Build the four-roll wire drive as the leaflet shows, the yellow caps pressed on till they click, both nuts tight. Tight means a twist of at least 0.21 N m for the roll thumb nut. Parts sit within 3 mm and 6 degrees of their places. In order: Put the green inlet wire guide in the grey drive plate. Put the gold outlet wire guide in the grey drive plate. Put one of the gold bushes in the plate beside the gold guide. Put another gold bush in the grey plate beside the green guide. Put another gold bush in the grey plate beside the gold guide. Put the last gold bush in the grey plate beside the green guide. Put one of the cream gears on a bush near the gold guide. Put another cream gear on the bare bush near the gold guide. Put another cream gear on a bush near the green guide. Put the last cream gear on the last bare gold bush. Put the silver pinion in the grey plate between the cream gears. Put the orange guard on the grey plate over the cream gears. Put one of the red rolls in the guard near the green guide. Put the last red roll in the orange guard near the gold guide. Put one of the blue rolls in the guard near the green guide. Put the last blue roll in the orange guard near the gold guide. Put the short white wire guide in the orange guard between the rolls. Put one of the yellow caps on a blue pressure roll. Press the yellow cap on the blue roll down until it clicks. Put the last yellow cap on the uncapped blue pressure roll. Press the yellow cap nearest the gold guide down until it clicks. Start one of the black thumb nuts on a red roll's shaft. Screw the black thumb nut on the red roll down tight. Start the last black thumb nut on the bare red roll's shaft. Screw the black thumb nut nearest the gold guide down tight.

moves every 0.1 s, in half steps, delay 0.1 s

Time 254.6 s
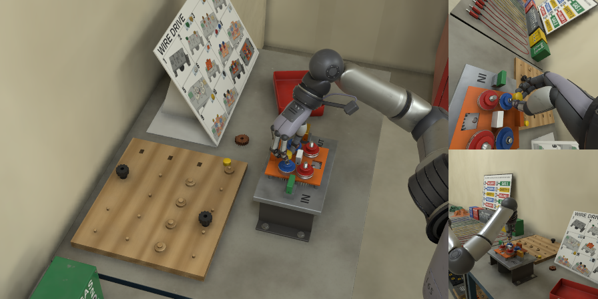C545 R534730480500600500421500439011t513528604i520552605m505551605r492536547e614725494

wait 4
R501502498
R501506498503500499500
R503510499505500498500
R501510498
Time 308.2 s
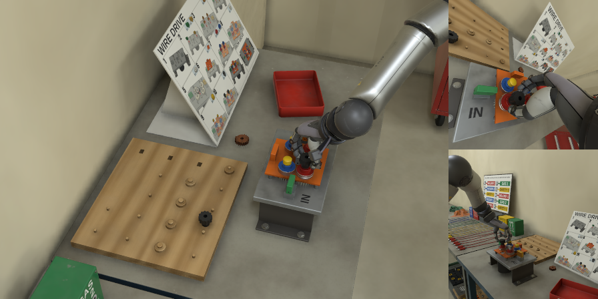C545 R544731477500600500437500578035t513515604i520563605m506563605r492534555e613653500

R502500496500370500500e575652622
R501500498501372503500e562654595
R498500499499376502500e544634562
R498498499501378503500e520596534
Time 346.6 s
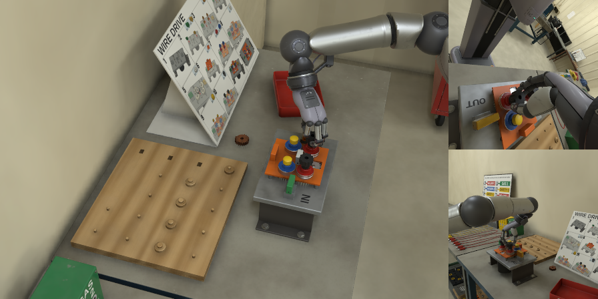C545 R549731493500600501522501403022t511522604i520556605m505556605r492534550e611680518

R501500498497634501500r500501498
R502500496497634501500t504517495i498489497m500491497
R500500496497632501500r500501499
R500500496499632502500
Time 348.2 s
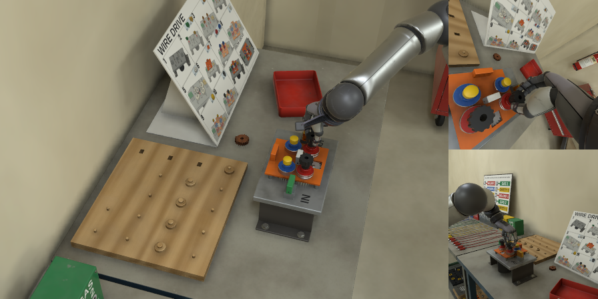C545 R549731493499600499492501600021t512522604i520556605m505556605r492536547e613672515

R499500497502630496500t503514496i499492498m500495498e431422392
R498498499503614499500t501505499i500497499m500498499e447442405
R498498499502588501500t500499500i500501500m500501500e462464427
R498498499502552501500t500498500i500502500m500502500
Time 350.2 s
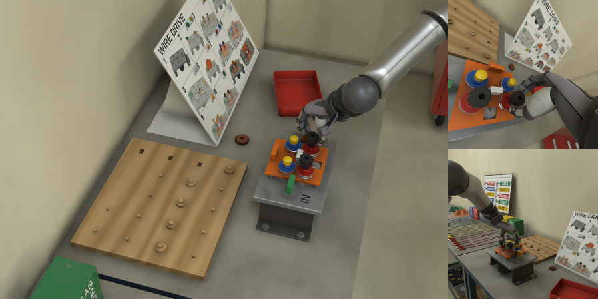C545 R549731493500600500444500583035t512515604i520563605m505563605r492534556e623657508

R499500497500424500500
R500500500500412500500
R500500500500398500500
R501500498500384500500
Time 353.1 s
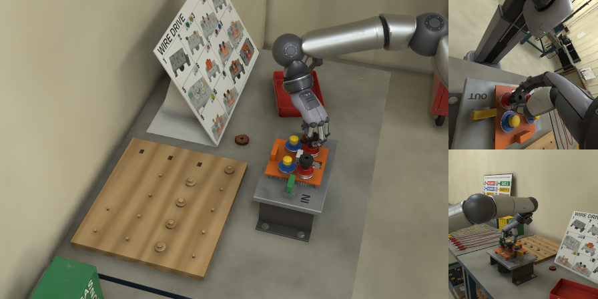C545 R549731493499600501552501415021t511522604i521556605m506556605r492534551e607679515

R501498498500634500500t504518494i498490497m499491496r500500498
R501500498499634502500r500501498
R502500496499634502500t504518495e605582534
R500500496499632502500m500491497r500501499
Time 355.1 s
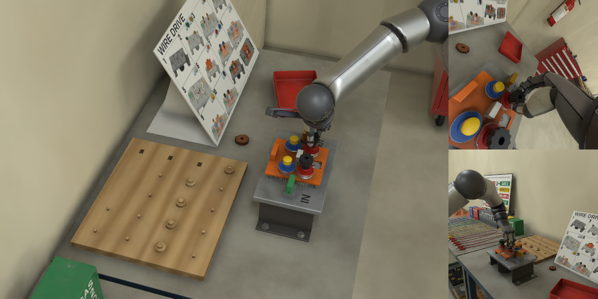C545 R549731493500600499549501587021t513522604i520556605m505555605r492536547e603662503

R498498499502554501500t500498500i500502500m500502500
R498498499500526500500t501497500i500503500m500503500
Rt501496500i500504500m500504500
Rt500495500i500505500m500506500r500499503
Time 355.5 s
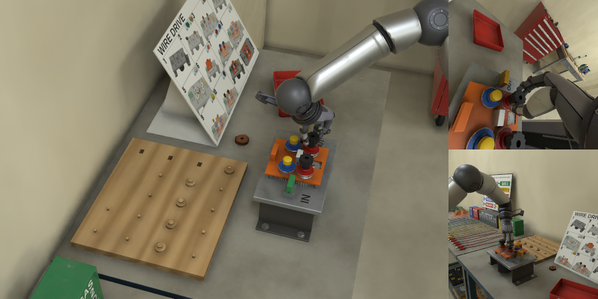C545 R549731493500600500574500567027t512520604i520559605m505559605r492536547e598658493

Rm500504500r500499504
Rt500498500r500500505
R502498496502496501500r500499505
R502498496502478501500r500499504e508482486
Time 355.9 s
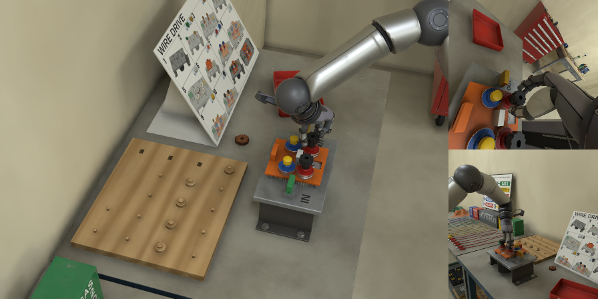C545 R549731493500600500574500567035t512516604i520563605m505563605r492535551e598658493

R501498498500454500500r500499503
R501498498500420500500
R501498498500392500500e554482527
R503498499500374500500e572490548
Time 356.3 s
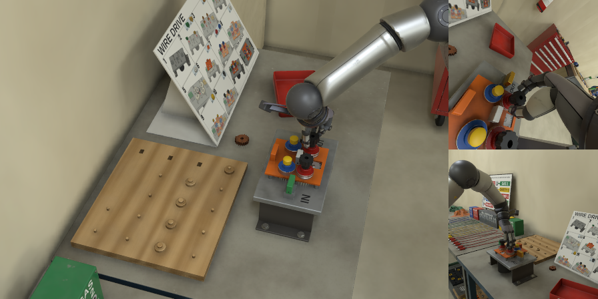C545 R549731493500600500555500583035t512515604i520563605m505563605r492534555e600654492

R501498498500368500500
R502498496500368500500e594516571
R502498496502370501500
R500498496502386501500
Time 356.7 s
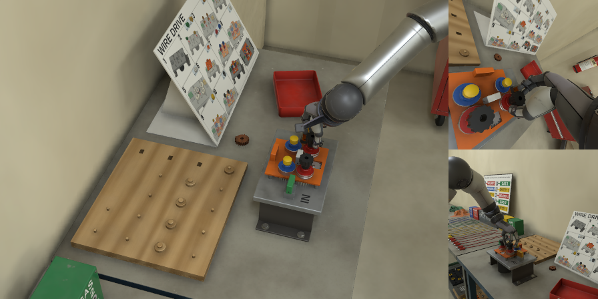C545 R549731493500600500480500598035t512515604i520563605m505563605r492534555e614654501

R500498496502404501500e578566574
R500498496500418500500e565620590
R499500497500418500500
R498500499500410500500
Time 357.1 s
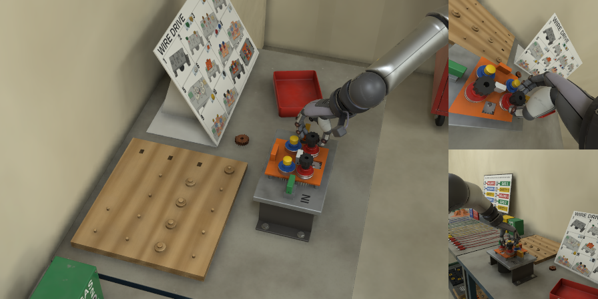C545 R549731493500600500421500561035t512515604i520563605m505563605r492534555e629665515

R500500500500400500500
R501500498500388500500
R501500498500376500500
R500500500502370501500
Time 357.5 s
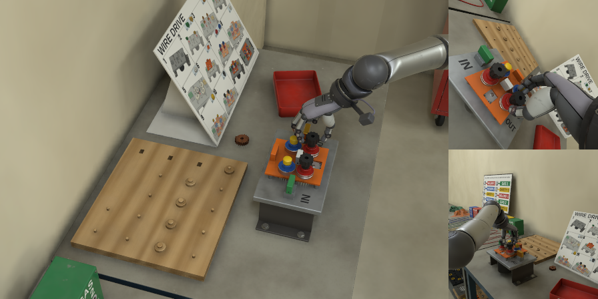C545 R549731493501600499400501503035t512515604i520563605m505563605r492534555e637698526

R500500500502366501500e490470501
R498500499501366503500e467440498
R497498496499366502500
R497498494499366502500
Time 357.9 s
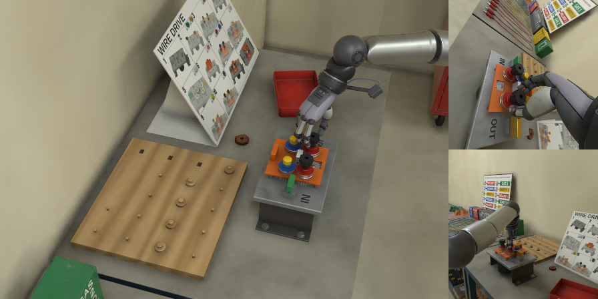C545 R549731493501600501429501429035t512515604i520563605m505563605r492534555e636698526

R497496496499364502500
R497496496499366502500
R500498496498366499500t500503500i499497500m500497500
R500498496498366499500t500504500i499498500m500498500
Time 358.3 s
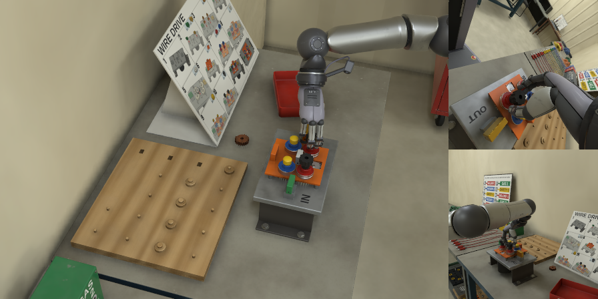C545 R549731493500600501504501400035t512515604i520563605m505563605r492534555e621685522

R500498496500368500500t500502500i500497500m500498500
R499498497500386500500t500504500i500495500m500495500
R501498498500412500500t500504500i500495500
R501498498500446500500i500495500m500495500
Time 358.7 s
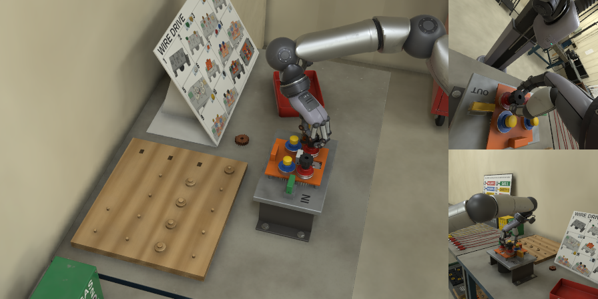C545 R549731493500600500567500426029t512518604i520560605m505560605r492534555e603680513

Rt500504500i500499500m500495500
Rt500505499i500496499m500498499
Rt501512497i499493498m500495498r500500498
Rt501513497i499492498
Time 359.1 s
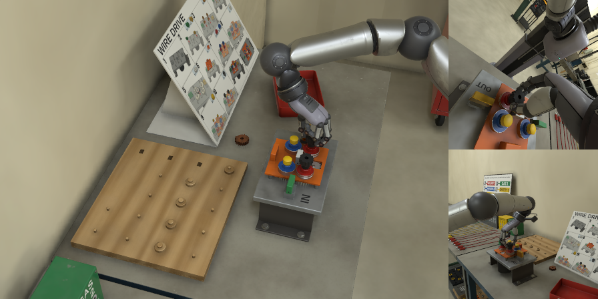C545 R549731493500600500582500443024t513521605i520558606m505556606r492534555e600679511

R503500499500502500500t500512497m500495498r500500498
R503498499500520500500t500513497i499491498m500493498r500500498
R503498499500546500500r500500498
R501498498502580501500t501514496r500500498e545514534
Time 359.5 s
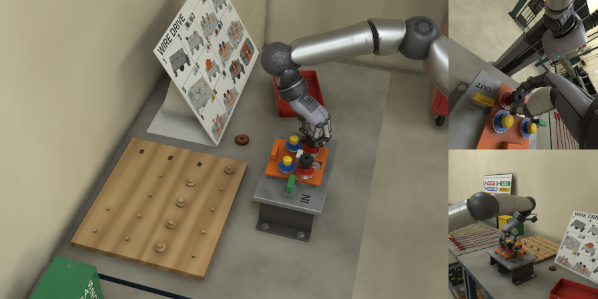C545 R549731493500600500579500438021t512522604i520556605m505556605r492534552e600679511

R501500498500608500500m500493497r500500498
R501500498500626500500t503515496r500500498
R501500498500632500500t504516495i498491497m499492497r500500498
R501498498500634500500t504518494i498490497m499491496r500500498
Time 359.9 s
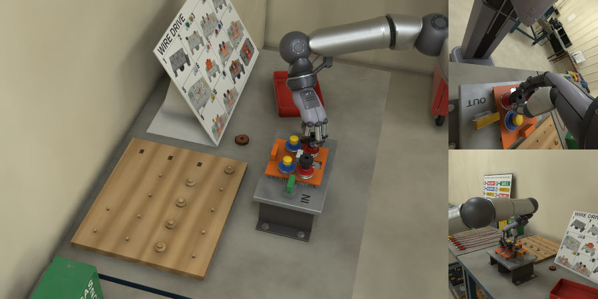C545 R549731493500600501534501406021t511522604i521556605m506556605r492534550e611682518

R501500498499634502500m500491497r500501498
R501500498497634501500m500491497
R500500496499632502500
R500500496499632502500
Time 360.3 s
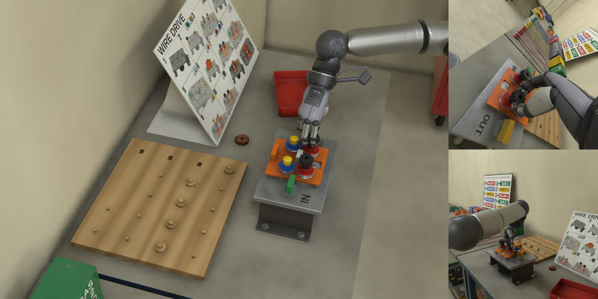C545 R549731493500600501454501411021t512523604i520556605m505556605r492535548e630690525

R500500496499632502500r500501499
R499498497499634502500
R499498497502634501500
R499498497502636501500t506518495e471452498
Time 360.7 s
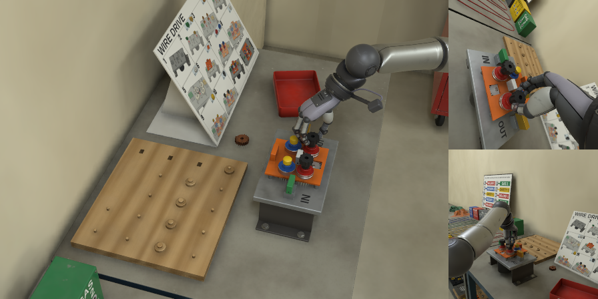C545 R549731493501600499402501482021t511522604i520555605m505555605r492536547e639703526

R499498497502636501500
R499500497502634501500
R499498497502634501500
R499500497503634499500
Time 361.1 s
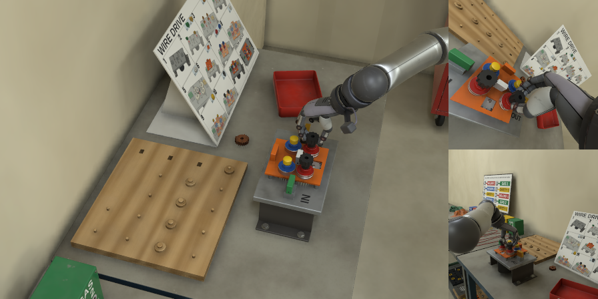C545 R549731493500600499420501560021t512522604i520556605m505555605r492536547e631691525

R499498497503634499500
R497500496504634497500
R497500496504634497500e406418413
R499500497504634497500e416414398
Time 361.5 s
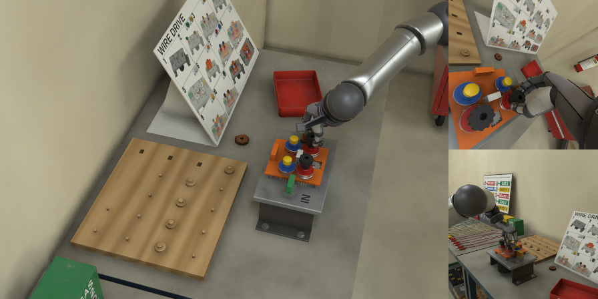C545 R549731493500600499490501599021t512522604i520556605m505555605r492536547e614673515

R499498497503632499500t503515496i499492498m500494498e430416390
R499498497503614499500t501506499i499497499m500498499e446440403
R498498499502590501500t500499500i500501500m500501500e459462424
R498498499502554501500t500498500i500502500m500502500
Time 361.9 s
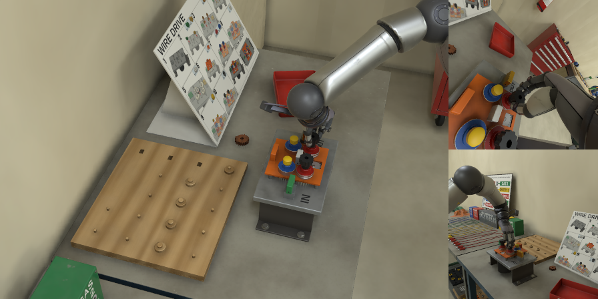C545 R549731493500600500561500579022t512522604i520556605m505556605r492536547e601659498

R498498499500526500500t500497500i500503500m500503500
Rt501496500i500504500m500504500
Rt500495500i500505500m500506500r500499503
Rr500498505
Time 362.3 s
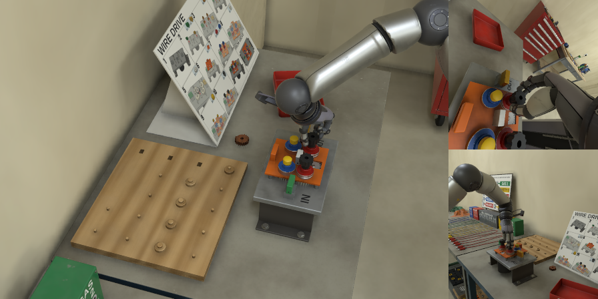C545 R549731493500600500574501567029t512518604i520560605m505560605r492536547e598657492

Rt500498500m500502500r500498506
R502498496500498500500r500499505
R502498496502478501500i499500500r500500504e507482483
R501498498502454501500
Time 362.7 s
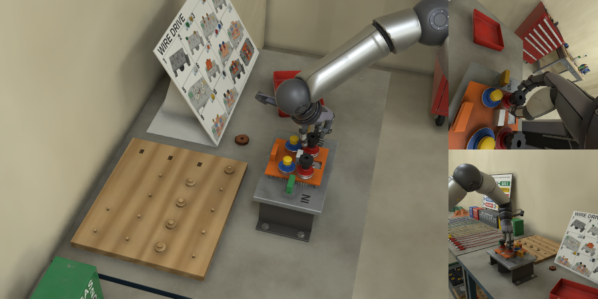C545 R549731493500600500573500568035t512515604i521563605m505563605r492534553e598657492

R501498498502420501500
R503498499500392500500e554482527
R503498499500374500500e572490548
R501498498500368500500
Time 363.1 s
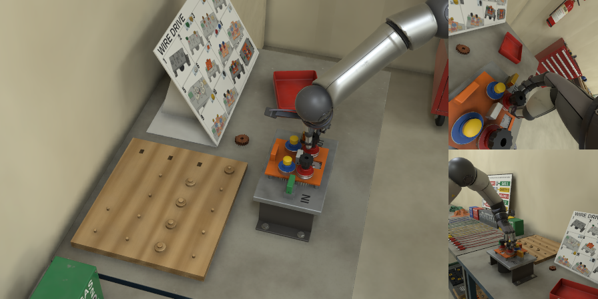C545 R549732493500600500530500595035t512515604i520563605m505563605r492534555e603653492

R501498498500368500500e592514570
R500498496500370500500
R500498496502386501500e590544574
R500498496502408501500e576562573
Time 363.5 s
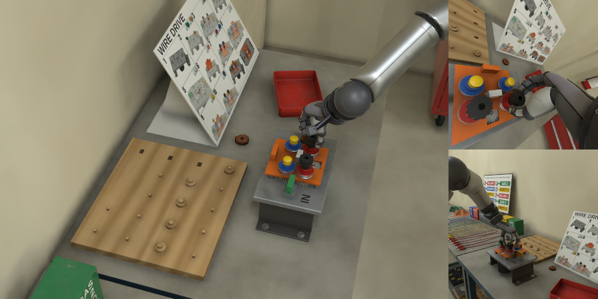C545 R549731493500600499452501588035t512515604i520563605m505563605r492534555e619654504

R500498496502424501500e563610589
R499500497500426500500
R501500498500416500500
R500500500500406500500
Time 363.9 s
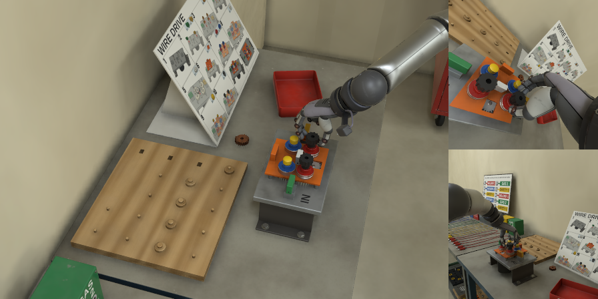C545 R549731493500600500415500553035t512515604i520563605m505563605r492534555e631671519

R500500500502392501500
R501500498502380501500
R501500498502370501500
R500500500502368501500
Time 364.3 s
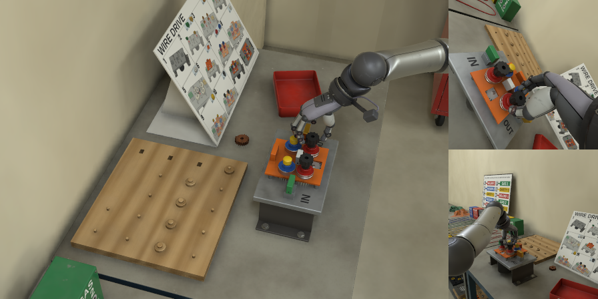C545 R549731493500600500401500489035t512515604i520563605m505563605r492534555e638702526

R498500499500366500500e475440500
R498498499500366500500
R498498495500360500500
R495496493496356503500
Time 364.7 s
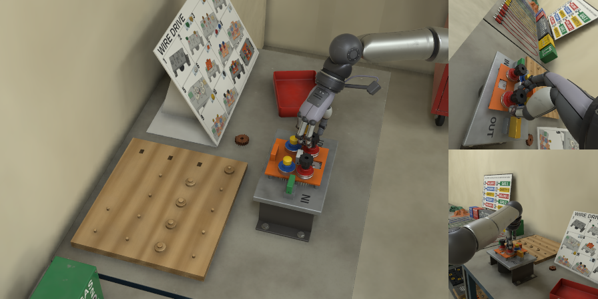C545 R550732494502600501438502421035t512515604i520563605m505563605r492534555e635696526

R496496495496364503500
R497498496497366501500t500501500i500499500m500499500
R500498496499366502500t501502500
R500498496500366500500t501509499i500496499m500496499r500500499
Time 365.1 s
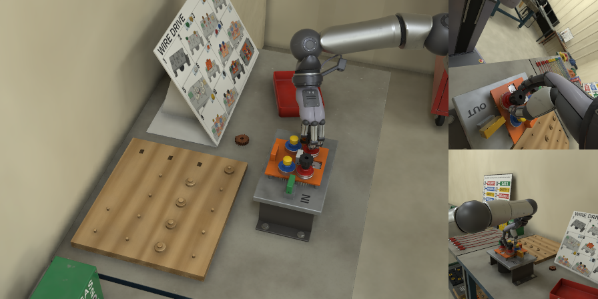C545 R549731493500600500518500402034t512516604i520562605m505563605r492534555e617683521

R500498496500380500500t500508500i500495500m500495500r500499500
R500498496500402500500t500504500
R501498498500436500500t500497500i500497500m500496500r500500501
Ri500501500m500495500
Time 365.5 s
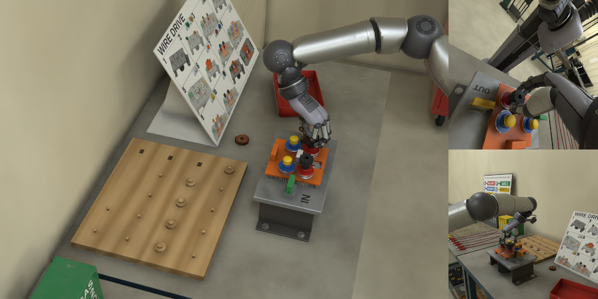C545 R549731493500600499577500436025t513521605i520559605m505558605r492533555e602679512

hold
R503500499502498501500t500508499i500496499m500498499r500500499
Rt501515497i499492498m500495497r500500497
Rt501520495i499490498m500493497
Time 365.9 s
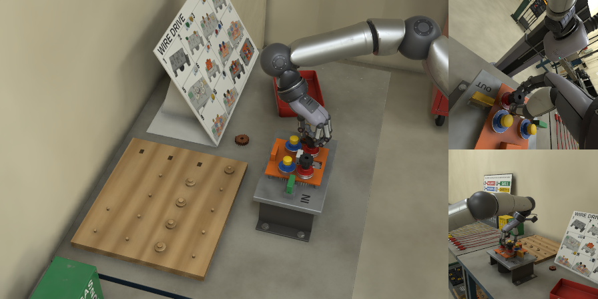C545 R549731493500600500582500443025t513519604i520559605m505556606r492534555e600678511

Rt501512497i500495499m500495498
R501498498500514500500r500500498
R501498498500538500500t501512497i499494499r500500498
R503498499500570500500t501511497r500500498
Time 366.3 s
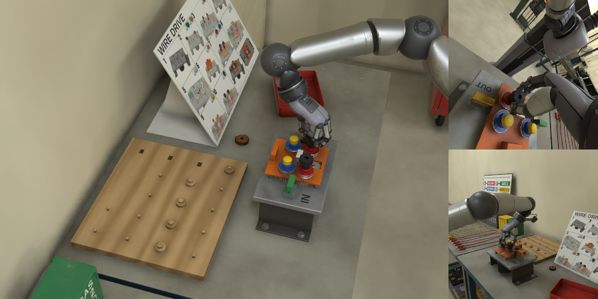C545 R549731493500600500581500442022t513522604i520557605m505556605r492534553e600678511

R503498499500600500500r500500498e563520543
R501498498500622500500r500500498
R501500498500632500500t502513497i499494498m500494498r500500498
R501500498500634500500t503515496i499493498m500493498r500501498
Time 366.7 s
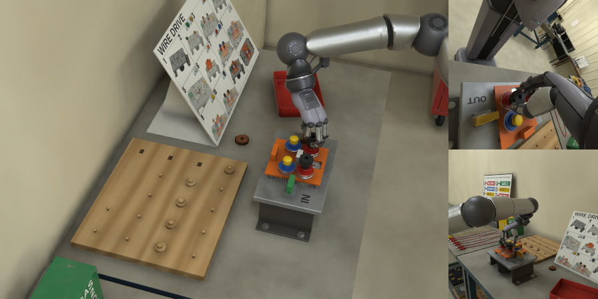C545 R549731493500600501530501405022t512522604i520557605m505556605r492534550e610681517

R501500498499634502500t503516495i499492497m500492497
R501500498499634502500i499492498
R500500496499632502500r500501499
R500500496499632502500
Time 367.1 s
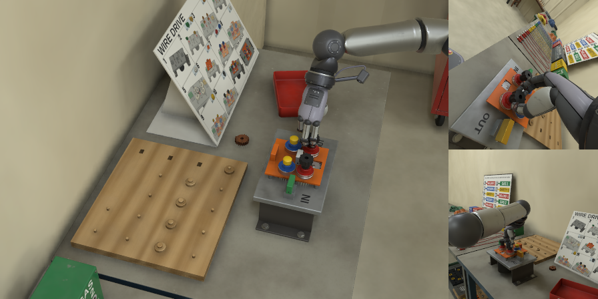C545 R549732493501600501450501413021t512523604i520557605m505556605r492535548e629689525

R500500496499632502500
R500498496499634502500
R500498496501636503500
R499498497501636503500t505516496e481466501
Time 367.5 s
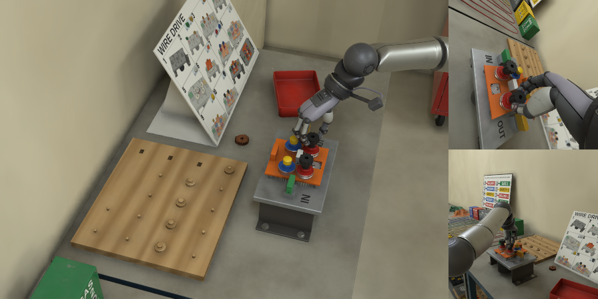C545 R549732493501600500403501476021t511523604i520556605m505556605r492536547e638702526

R499498497501634503500
R497500496502634501500e429400484
R497498496502634501500
R497500496503634499500
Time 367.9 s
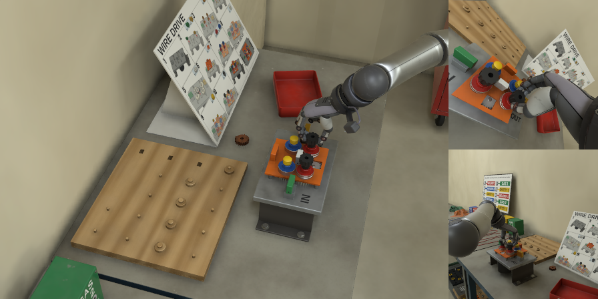C545 R549732493500600499417501555021t512523604i520556605m505556605r492536547e632693526

R497498496503634499500
R496500498503634499500
R497500496503634499500e404420421
R499500497503634499500e417416405
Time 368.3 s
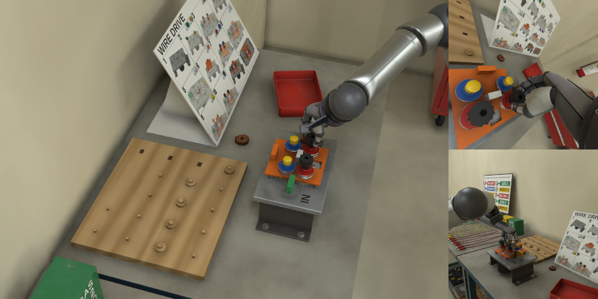C545 R549732493500600499484501599021t512522604i520556605m505556605r492536547e614675516

R499500497504634497500m500494498e426414392
R498498499503620499500t502508498i499496499m500497499e440434400
R498498499503598499500t499500500i499500500m500501500e456454417
R498498499502566501500t499498500i500501500m500502500
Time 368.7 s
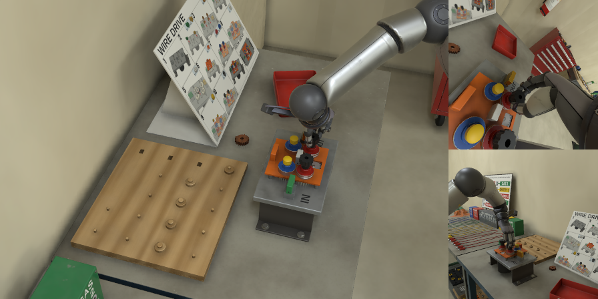C545 R549732493500600500558500582022t513522604i520557605m505556605r492536547e601661500

Rt500497500i500503500m500503500
R501498498500512500500t501496500i500504500m500503500
Rt501495500i500505500m500505500r500499502
Rr500499504
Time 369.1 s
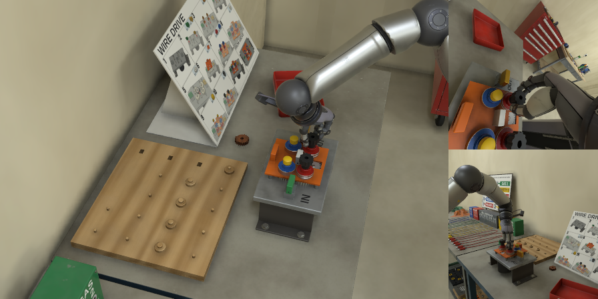C545 R549732493500600500574500567029t512518604i520560605m505560605r492536547e598658493

Rr500498505
R499498497500484500500r500499505e503486486
R499498497500462500500r500499504e513474480
R501498498502430501500r500500503
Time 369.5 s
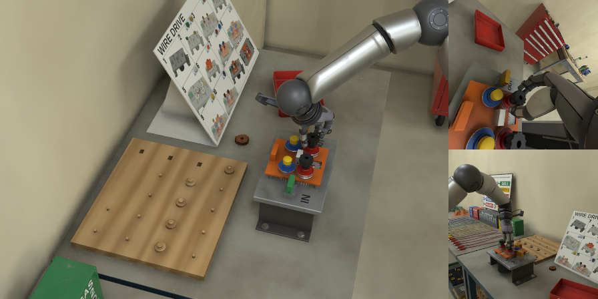C545 R549732493500600500571500571035t512516604i520563605m505563605r492534553e598657493

R503498499500400500500e549478519
R503498499500378500500e566490547
R501498498500370500500
R502498496502368501500e590512569
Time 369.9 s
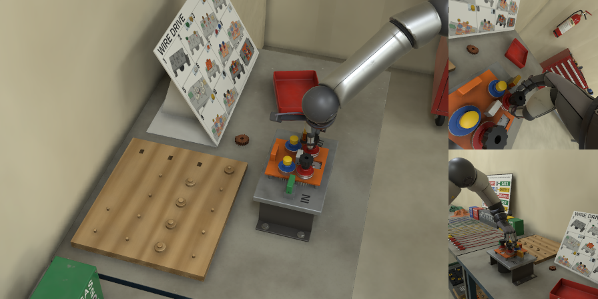C545 R549732493500600500527500596035t512515604i520563605m505563605r492534555e605653495

R502498496502368501500
R500498496500380500500
R500498496500398500500e582552567
R500500496500416500500e569596583
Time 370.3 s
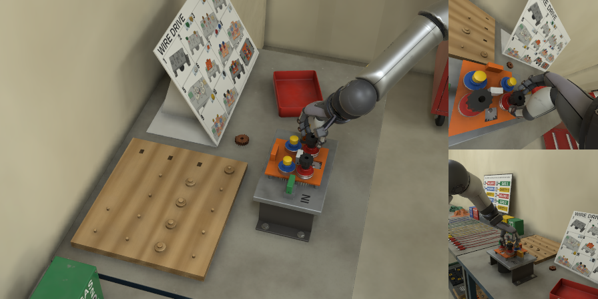C545 R549732493500600500442500582035t512515604i520563605m505563605r492534555e622657507

R500500496500422500500e560650596
R498500499500418500500
R500500500502408501500
R501500498502396501500
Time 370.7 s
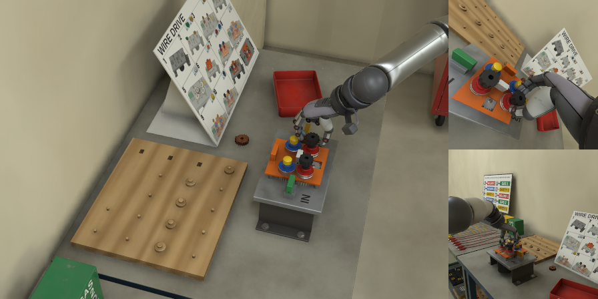C545 R549731493500600499413500549035t512515604i520563605m505563605r492534555e633679522

R501500498500384500500
R500500500500374500500
R500500500502368501500
R500498500501366503500e480444498
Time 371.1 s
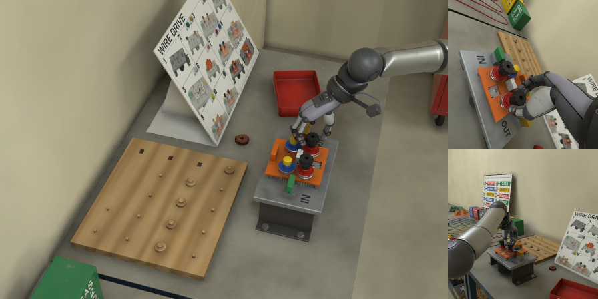C545 R549732493501600500404501473035t512515604i520563605m505563605r492534555e638704526

R498498499501366503500e457426495
R497498496499366502500
R497498494500366500500
R497496496499366502500
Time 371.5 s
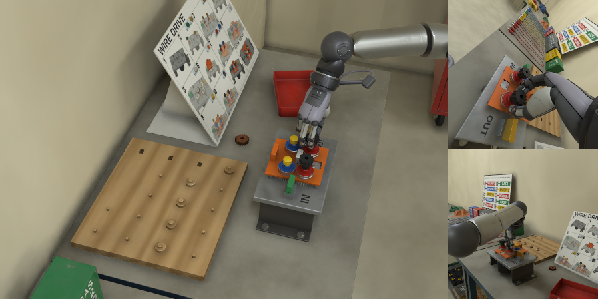C545 R549732494501600501445501416035t512515604i520563605m505563605r492534555e632693526

R498498495497366501500
R500498496498366499500t500501500
R500500496500366500500t501509499i500496500m500496500r500500499
R499498497500376500500t500506500i500494500m500494500r500500501
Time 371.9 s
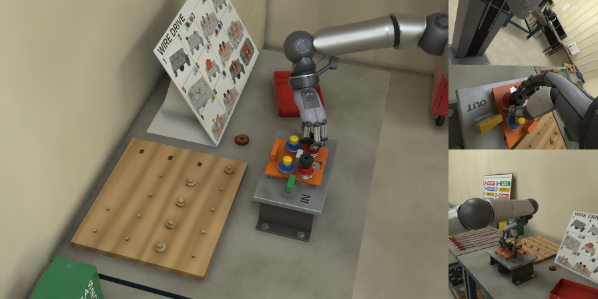C545 R549732493500600500534500406035t512516604i520563605m505563605r492534555e613682519

R499498497500398500500t500503500i500496500m500496500
R501498498500428500500t500508498i499496499m500497499r500500499
R501498498500462500500t501517495i499493498m500494498r500500497
Rt501512497i499495499m500496499
